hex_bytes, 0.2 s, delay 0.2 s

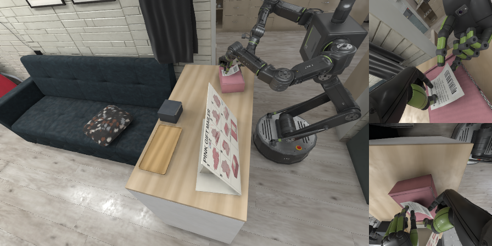R 277 645 1038, -78 17 -60, 26 96 -7, 11, tips 15 28 125, 15 65 126, 7 44 74, -10 41 66, -21 39 59. L 191 675 1015, -14 99 -1, 13 0 -99, 8, tips 15 -31 124, 15 -63 125, 6 -43 74, -10 -40 66, -21 -39 59. Base. Camera 761, -10 75 65, 99 13 0

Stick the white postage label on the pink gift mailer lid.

865786625800800800E43800800800800800800800800800800800800800800800800800800800800800DD4800800800800800800800800800800800800800800800800800800
